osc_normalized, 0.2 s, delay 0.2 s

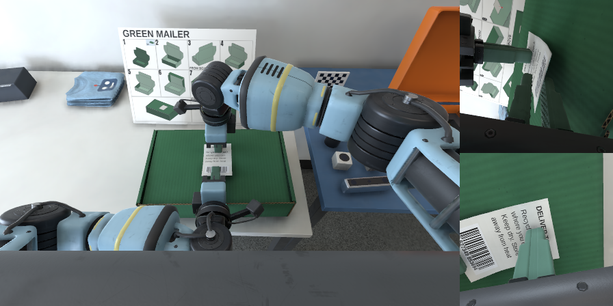R 517 32 886, 1 0 -100, 100 2 1, 0. L 427 34 896, 93 2 -36, -36 0 -93, 12. Base. Head 0 54. Camera 145 0 1378, 58 0 -81, 0 -100 0

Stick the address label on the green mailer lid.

[0.000, 0.000, 0.000, 0.000, 0.000, 0.000, 1.00, -0.058, 0.001, 0.023, 0.000, 0.000, 0.000, 0.73, 0.000, 0.000, 0.000, 0.000, 0.000]
